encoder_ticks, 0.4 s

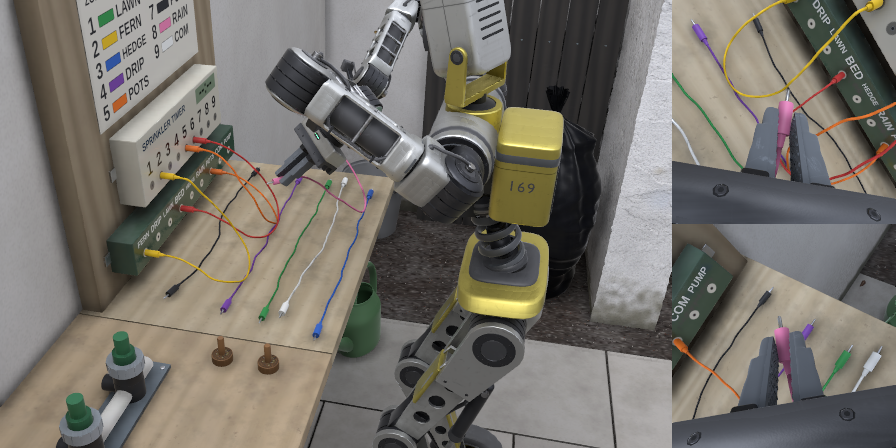R joints 128 46 -126 141 -120 88 -40, 409 -229 178, 65 -32 -69, -63 -74 -24, 12. L joints 127 9 -111 127 -101 94 -16, 390 69 199, 68 31 -67, 65 -68 34, 12. Torso joints 411. Base. Camera -68 1314 909, 23 -82 -53, -96 -27 0
3509,2570,618,3653,681,3047,1599,12,3489,2156,789,3490,896,3115,1870,12,411,0,0,2048

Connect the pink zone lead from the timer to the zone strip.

3539,2736,636,3629,632,2881,1324,0,3476,2190,829,3426,777,2993,1695,0,411,0,0,2048
